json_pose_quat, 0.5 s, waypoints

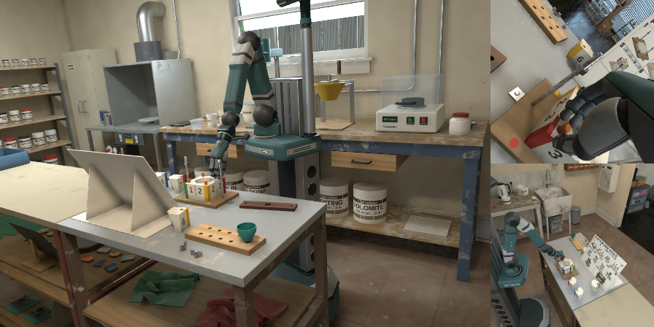R 427 141 916, 7 -5 -100, 90 42 4, 20, tips 16 29 125, 25 63 125, 7 65 125. Base. Camera 1182 1421 1346, -55 -79 -26, -81 59 -8
{"arm": {"position": [0.427, 0.141, 0.916], "rotation": [0.045, 0.537, 0.842, -0.003], "gripper": 0.020, "thumb": [0.016, 0.029, 0.125], "index": [0.025, 0.063, 0.125], "middle": [0.007, 0.065, 0.125]}, "base": [0.000, 0.000, 0.000]}

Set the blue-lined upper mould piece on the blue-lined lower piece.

{"arm": {"position": [0.428, 0.140, 0.935], "rotation": [0.046, 0.537, 0.842, -0.003], "thumb": [0.015, 0.030, 0.125], "index": [0.024, 0.064, 0.125], "middle": [0.007, 0.064, 0.125]}}
